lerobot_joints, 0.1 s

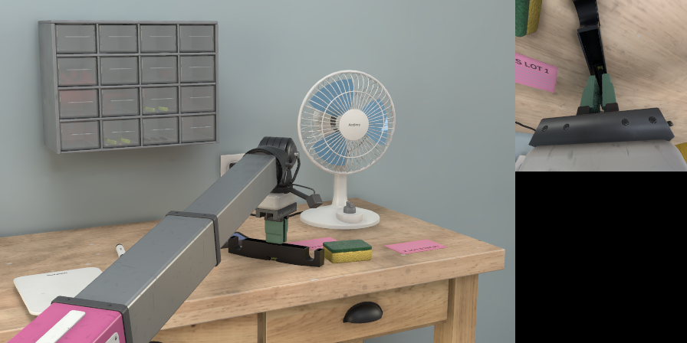R joints 1 100 287 307 0 -100 -82, 1058 -21 934, 0 0 -100, -99 16 0, 8. Camera -470 -500 1373, 93 32 -18, 32 -95 0
{"j1.pos": 1.1, "j2.pos": 100.0, "j3.pos": 287.4, "j4.pos": 307.3, "j5.pos": 0.2, "j6.pos": -99.8, "j7.pos": -81.6, "grip.pos": 9}

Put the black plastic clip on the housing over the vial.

{"j1.pos": 1.1, "j2.pos": 100.1, "j3.pos": 287.7, "j4.pos": 307.7, "j5.pos": 0.2, "j6.pos": -99.9, "j7.pos": -81.6, "grip.pos": 7}
